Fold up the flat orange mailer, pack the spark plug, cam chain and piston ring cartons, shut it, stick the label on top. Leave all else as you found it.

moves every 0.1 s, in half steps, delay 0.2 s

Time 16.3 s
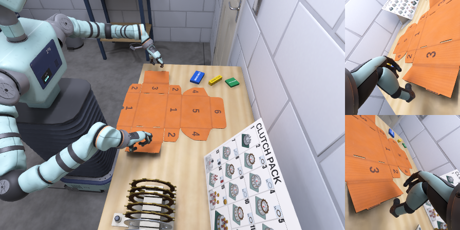C550 R474665353514599499585489551026t515513590i514566591m505536562e384641307 L485665481514599499424512564026t515487591i514435592m505464562e406644544

R585506538506500498500 L576506451493500498500
R581514539506500498500 L572514449493500498500
R565534539506500498500 L559534452493498498500
R547556539506502498500 L542556456493498498500
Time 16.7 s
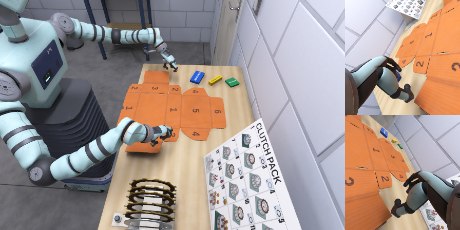C550 R494666361513599504585486551025t513513590i514566592m505536562e401642318 L503666471513599494424514564025t513487591i514435592m505464562e419645529

R526562528505502496500 L521562469
R507554515503500497500 L504554483497500500500
R497532505 L498532494499500498500
hold
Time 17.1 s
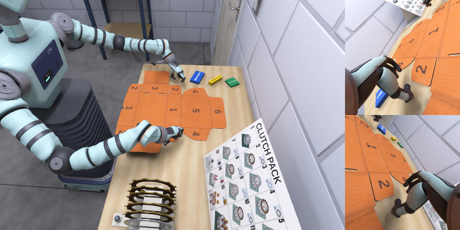C550 R503678368514599508585483550025t513513590i514566592m505536562e408646329 L511678462513599490424516563025t513487591i514435592m505464562e425649517

hold
hold
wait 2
L496496501
L496494501
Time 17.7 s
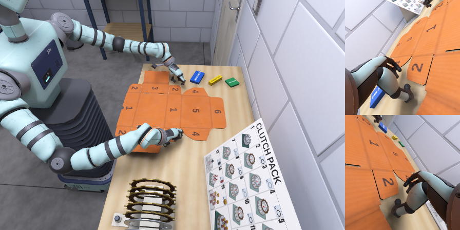C550 R503681368515599509585483550025t513513590i514566592m505536562e408648331 L511681462514598489424517563025t513487591i514435592m505464562e424650516

hold
hold
hold
R499506508 L494506490
R500516516 L492516481
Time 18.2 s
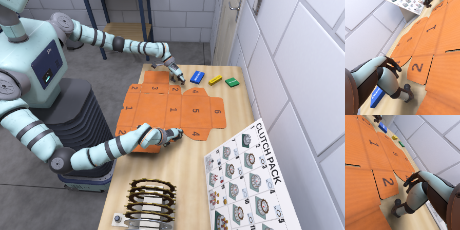C550 R503681368515599509585483550025t513513590i514566592m505536562e408648330 L511681462514598489424517562025t513487591i514435592m505464562e424650516

R499512517 L493510480
R499502517 L496500483
R498496513 L497496487
R499494508500500500500 L498494491
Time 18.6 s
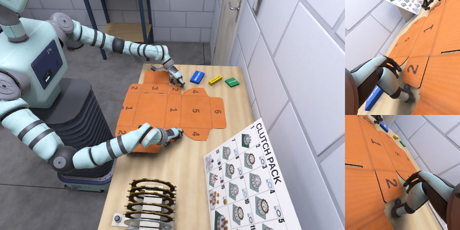C550 R503684370515599508585483550025t513513590i514566592m505536562e408649332 L510683459514599490424517563025t513487591i514435592m505464562e424652515

R500492506497500500500t505501500 L498492494501498502500t505498499
R500488506497500500500t506501500 L498488494503498500500
R498480507494500500500 L496482493507500499500t506498499
R497476508492500499500t507502499 L495478491509500498500t507498499
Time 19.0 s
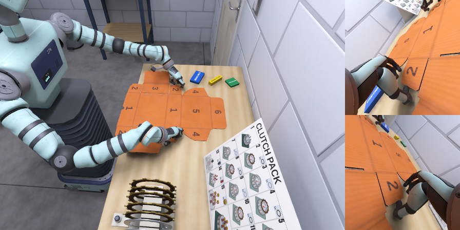C550 R503683371514599507585484550026t509512591i514566592m505536562e409649333 L510683458513599490424516562026t509488591i514435592m505464562e424652514

R498474513489500502500t508503499 L495474488511500498500
R497472515486500502500 L497470484513498500500t508498499
R498468520484502500500t509503499 L497468481516498500500
R500470524484502500500t509503498 L496470477517500498500t509497498
